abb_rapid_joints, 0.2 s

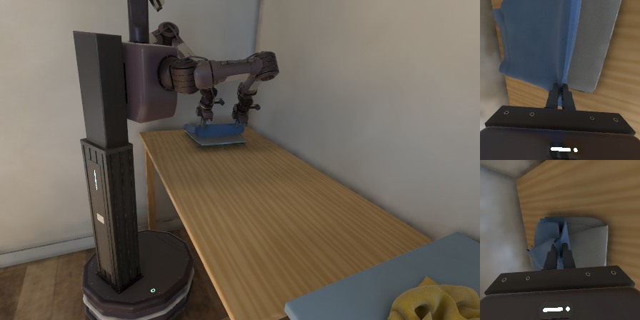R joints 105 38 -126 93 -27 5 -1, 615 -95 105, 39 44 -81, -38 -72 -57, 9. L joints 119 -10 -125 97 -67 18 -18, 433 5 105, 16 30 -94, -45 -83 -34, 7. Torso joints 679. Base. Camera -646 -930 528, 78 49 -39, 56 -82 9
T_ROB_R: MoveAbsJ [104.9,37.5,-125.9,93.2,-26.8,4.6,-0.5], vmax, fine, tool0;
T_ROB_R: g_MoveTo 9.5;
T_ROB_L: MoveAbsJ [118.6,-10.2,-124.9,97.2,-67.4,17.8,-17.9], vmax, fine, tool0;
T_ROB_L: g_MoveTo 6.8;
Set_torso [678.8];
Set_base [0.0,0.0,0.0];

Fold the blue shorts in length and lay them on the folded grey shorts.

T_ROB_R: MoveAbsJ [102.3,40.1,-124.4,93.8,-27.1,3.4,-3.4], vmax, fine, tool0;
T_ROB_R: g_MoveTo 5.6;
T_ROB_L: MoveAbsJ [116.8,-12.5,-125.0,95.8,-67.2,17.2,-16.5], vmax, fine, tool0;
T_ROB_L: g_MoveTo 5.6;
Set_base [0.0,-0.1,0.0];
